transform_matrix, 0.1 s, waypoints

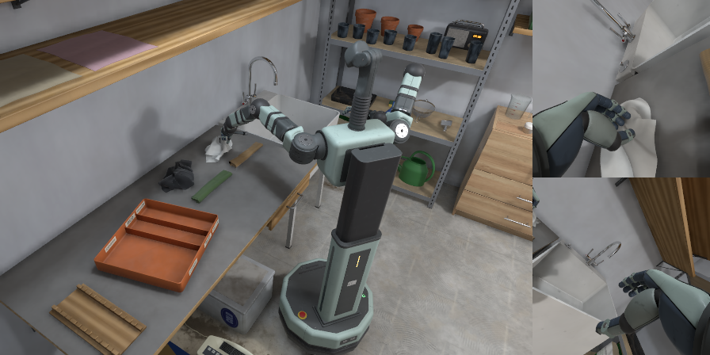R 463 -238 1066, 55 17 -82, 78 25 57, 66, tips 13 0 104, 18 79 105, 4 79 105, -10 79 102. L 679 372 913, 16 4 -99, -99 7 -15, 16, tips 11 -25 103, 20 -54 107, 3 -53 106, -10 -54 102. Base. Camera -1020 781 2039, 73 -28 -62, -33 -94 3
right matrix: -0.300 0.781 0.547 0.463 0.954 0.246 0.171 -0.238 -0.001 0.574 -0.819 1.066; gripper: 0.066; thumb: 0.013 0.000 0.104; index: 0.018 0.079 0.105; middle: 0.004 0.079 0.105; ring: -0.010 0.079 0.102
left matrix: -0.066 -0.985 0.157 0.679 -0.997 0.073 0.039 0.372 -0.050 -0.154 -0.987 0.913; gripper: 0.016; thumb: 0.011 -0.025 0.103; index: 0.020 -0.054 0.107; middle: 0.003 -0.053 0.106; ring: -0.010 -0.054 0.102
base: 0.000 0.000 0.000

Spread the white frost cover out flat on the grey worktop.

right matrix: -0.300 0.781 0.548 0.463 0.954 0.246 0.171 -0.238 -0.001 0.574 -0.819 1.066; index: 0.018 0.078 0.106; middle: 0.004 0.078 0.105; ring: -0.011 0.080 0.102
left matrix: -0.031 -0.992 0.126 0.682 -0.998 0.036 0.042 0.372 -0.046 -0.124 -0.991 0.911; index: 0.019 -0.055 0.106; middle: 0.003 -0.055 0.106
